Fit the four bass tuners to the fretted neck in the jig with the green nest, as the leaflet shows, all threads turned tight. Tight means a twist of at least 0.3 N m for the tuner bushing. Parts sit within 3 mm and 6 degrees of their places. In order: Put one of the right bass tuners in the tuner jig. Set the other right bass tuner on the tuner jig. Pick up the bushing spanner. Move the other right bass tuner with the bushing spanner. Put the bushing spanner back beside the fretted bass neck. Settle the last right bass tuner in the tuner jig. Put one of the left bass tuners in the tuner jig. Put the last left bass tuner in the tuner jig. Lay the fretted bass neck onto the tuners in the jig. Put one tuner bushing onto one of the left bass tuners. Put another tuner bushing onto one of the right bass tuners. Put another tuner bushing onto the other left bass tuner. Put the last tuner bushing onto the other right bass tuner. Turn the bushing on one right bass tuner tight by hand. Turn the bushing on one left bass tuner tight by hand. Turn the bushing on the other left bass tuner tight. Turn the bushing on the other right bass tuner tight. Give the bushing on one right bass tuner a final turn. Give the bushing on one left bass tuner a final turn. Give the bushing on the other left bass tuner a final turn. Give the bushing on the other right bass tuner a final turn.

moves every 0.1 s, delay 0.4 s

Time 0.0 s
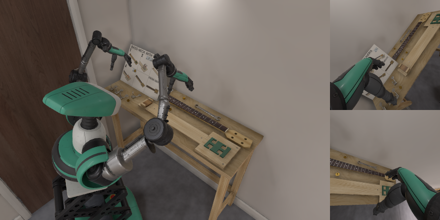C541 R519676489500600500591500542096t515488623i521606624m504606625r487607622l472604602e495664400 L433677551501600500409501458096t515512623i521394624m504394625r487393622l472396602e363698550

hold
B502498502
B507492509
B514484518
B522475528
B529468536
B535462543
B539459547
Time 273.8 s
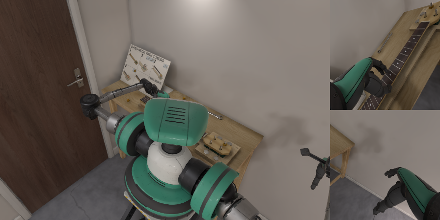C541 R656705377500600500567500574096t515489623i524605624m506605625r490540566l479539559e596681291 L494733525500600500413500451035t515478624i524428625m506427625r490460566l478460559e406683462

L446500541501465501500
L446500541501465501500e501501502
L447500541501465501500
L447501541500465501500
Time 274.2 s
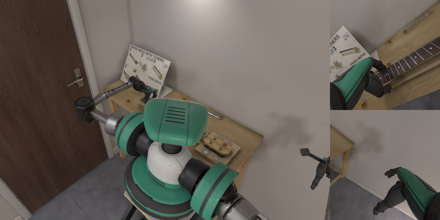C541 R656705377500600500567500574096t515489623i524605624m506605625r490540566l479539559e596681291 L472733541500600499446500416035t515478624i524428625m506427625r490460566l478460559e403682457

L448505540500466501500
L454517536501469502500
L462527530501474502500
L476524519500484501500
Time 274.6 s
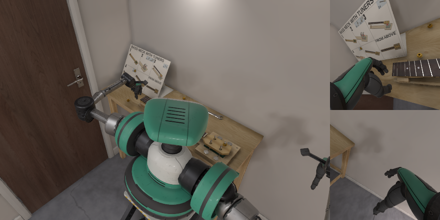C541 R656705377500600500567500574096t515489623i524605624m506605625r490540566l479539559e596681291 L450733557501600499492499400035t515478624i524428625m506427625r490460566l478460559e405682460

L489513510500492501500
L498504503
hold
hold
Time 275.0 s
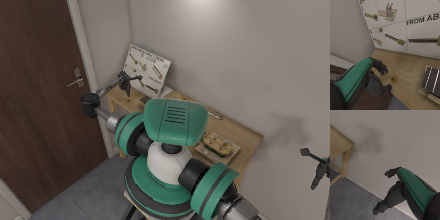C541 R656705377500600500567500574096t515489623i524605624m506605625r490540566l479539559e596681291 L434741569500600499528499404035t515478624i524428625m506427625r490460566l478460559e409683466

hold
hold
L501515501501505500500
L503528501501510500500
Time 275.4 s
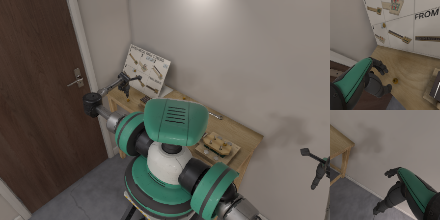C541 R656705377500600500567500574096t515489623i524605624m506605625r490540566l479539559e596681291 L433742570500600500530500405035t515478624i524428625m506427625r490460566l478460559e410683467

L502533501500510499500
L501527500500506499500
L500520500
L500514500
L500507500
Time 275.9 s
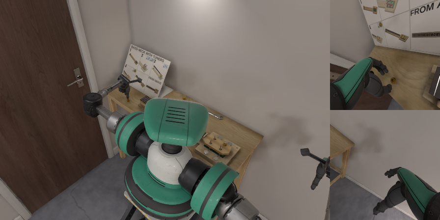C541 R656705377500600500567500574096t515489623i524605624m506605625r490540566l479539559e596681291 L434749570499600500522500402035t515478624i524428625m506427625r490460566l478460559e411684468

hold
hold
Lt500501501i500499500
hold
